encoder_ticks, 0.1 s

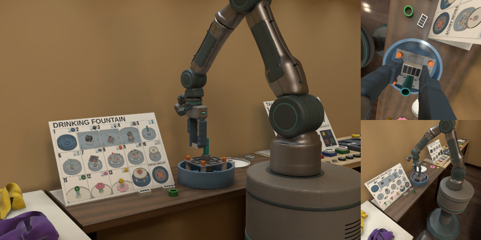R joints 1 21 121 0 39 100, 476 -4 154, -1 0 -100, 98 -18 -1, 41. Torso joints 180. Base. Camera -619 1073 470, 73 -67 -14, -68 -74 -1
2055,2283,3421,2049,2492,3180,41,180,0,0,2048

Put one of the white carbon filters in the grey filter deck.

2055,2329,3437,2057,2428,3175,38,180,0,0,2048
